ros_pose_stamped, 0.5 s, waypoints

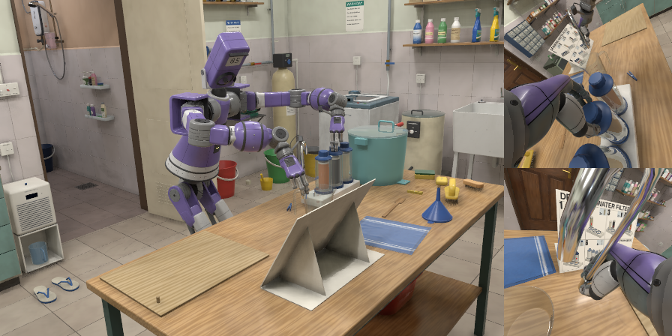R 607 -294 178, 21 18 -96, 60 -80 -1, 12, tips 16 31 124, 24 58 126, 6 57 126, -10 43 56. L 569 170 231, 0 1 -100, -32 95 1, 48, tips 16 -15 124, 24 -78 126, 6 -78 126, -10 -42 57. Base. Camera 1233 -1778 742, -47 84 -28, 88 48 -5
right_pose: {position: {x: 0.6072, y: -0.2939, z: 0.1778}, orientation: {x: -0.939, y: -0.314, z: -0.131, w: 0.051}}
right_gripper: {position: 0.0118}
right_thumb: {thumb_x: 0.0158, thumb_y: 0.0306, thumb_z: 0.1241}
right_index: {index_x: 0.0239, index_y: 0.0577, index_z: 0.1257}
right_middle: {middle_x: 0.0062, middle_y: 0.0570, middle_z: 0.1260}
right_ring: {ring_x: -0.0099, ring_y: 0.0431, ring_z: 0.0558}
left_pose: {position: {x: 0.5691, y: 0.1703, z: 0.2311}, orientation: {x: -0.162, y: 0.987, z: 0.003, w: 0.002}}
left_gripper: {position: 0.0485}
left_thumb: {thumb_x: 0.0164, thumb_y: -0.0149, thumb_z: 0.1244}
left_index: {index_x: 0.0244, index_y: -0.0783, index_z: 0.1256}
left_middle: {middle_x: 0.0064, middle_y: -0.0785, middle_z: 0.1255}
left_ring: {ring_x: -0.0098, ring_y: -0.0416, ring_z: 0.0567}
base: {forward: 0.0000, left: 0.0000, turn_left: 0.000}

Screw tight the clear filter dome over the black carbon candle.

right_pose: {position: {x: 0.6070, y: -0.2939, z: 0.1780}, orientation: {x: -0.939, y: -0.314, z: -0.131, w: 0.051}}
right_gripper: {position: 0.0000}
right_thumb: {thumb_x: 0.0172, thumb_y: 0.0474, thumb_z: 0.1189}
right_index: {index_x: 0.0219, index_y: 0.0481, index_z: 0.1223}
right_middle: {middle_x: 0.0058, middle_y: 0.0495, middle_z: 0.1227}
right_ring: {ring_x: -0.0099, ring_y: 0.0432, ring_z: 0.0558}
left_pose: {position: {x: 0.5681, y: 0.1694, z: 0.2308}, orientation: {x: -0.573, y: 0.820, z: 0.001, w: 0.001}}
left_gripper: {position: 0.0566}
left_thumb: {thumb_x: 0.0156, thumb_y: -0.0108, thumb_z: 0.1244}
left_index: {index_x: 0.0234, index_y: -0.0822, index_z: 0.1255}
left_middle: {middle_x: 0.0064, middle_y: -0.0827, middle_z: 0.1255}
left_ring: {ring_x: -0.0098, ring_y: -0.0407, ring_z: 0.0654}
base: {forward: 0.0000, left: -0.0002, turn_left: 0.000}
